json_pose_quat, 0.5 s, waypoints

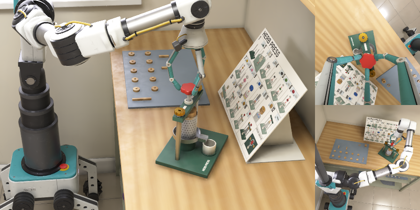R 535 -541 235, 0 0 -100, -30 96 0, 46, tips 0 -28 199, 26 16 199, -26 14 199. Base. Camera 272 -1814 1025, 11 83 -55, 99 -12 2
{"arm": {"position": [0.535, -0.541, 0.235], "rotation": [0.000, 0.150, -0.989, -0.001], "gripper": 0.046, "thumb": [0.000, -0.028, 0.199], "index": [0.026, 0.016, 0.199], "middle": [-0.026, 0.014, 0.199]}, "base": [0.000, 0.000, 0.000]}

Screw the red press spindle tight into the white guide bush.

{"arm": {"position": [0.534, -0.540, 0.235], "rotation": [0.000, -0.465, -0.885, 0.000], "gripper": 0.031, "thumb": [0.000, -0.009, 0.194], "index": [0.002, 0.004, 0.192], "middle": [0.000, 0.001, 0.191]}}
